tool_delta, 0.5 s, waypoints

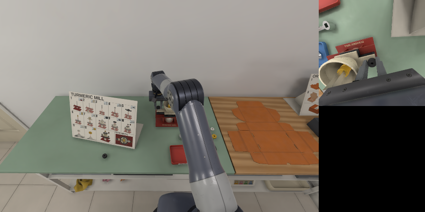R -6 641 620, 0 100 0, -100 0 -4, 24. Base. Camera 781, 0 71 70, 100 0 0

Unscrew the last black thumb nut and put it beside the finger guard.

R518495443500500545486 B500500500
